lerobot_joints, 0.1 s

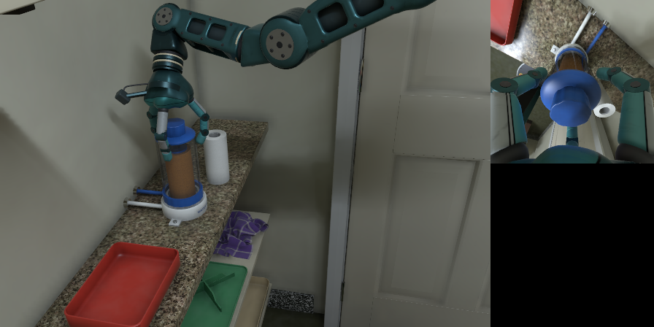R joints 3 53 46 39 -109 80, 616 40 170, 0 -1 -100, 29 -96 1, 88, tips 0 -53 152, 45 26 152, -45 26 153. Torso joints 803. Base. Camera 60 717 608, 43 -75 -50, -88 -47 -5
{"j1.pos": 2.7, "j2.pos": 52.7, "j3.pos": 45.5, "j4.pos": 39.4, "j5.pos": -109.0, "j6.pos": 80.0, "grip.pos": 59, "thumb_x.pos": 0.0, "thumb_y.pos": -52.7, "thumb_z.pos": 152.3, "index_x.pos": 44.8, "index_y.pos": 25.9, "index_z.pos": 152.4, "middle_x.pos": -44.9, "middle_y.pos": 25.9, "middle_z.pos": 152.5, "t1.pos": 802.9, "forward.pos": 0.0, "left.pos": 0.0, "turn_left.pos": 0.0}

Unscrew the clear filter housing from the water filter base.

{"j1.pos": 3.1, "j2.pos": 44.4, "j3.pos": 62.5, "j4.pos": 40.1, "j5.pos": -99.1, "j6.pos": 105.7, "grip.pos": 61, "thumb_x.pos": 0.0, "thumb_y.pos": -52.9, "thumb_z.pos": 152.3, "index_x.pos": 45.4, "index_y.pos": 26.3, "index_z.pos": 152.4, "middle_x.pos": -46.1, "middle_y.pos": 26.5, "middle_z.pos": 152.5, "t1.pos": 802.9, "forward.pos": 0.2, "left.pos": 0.0, "turn_left.pos": 0.0}
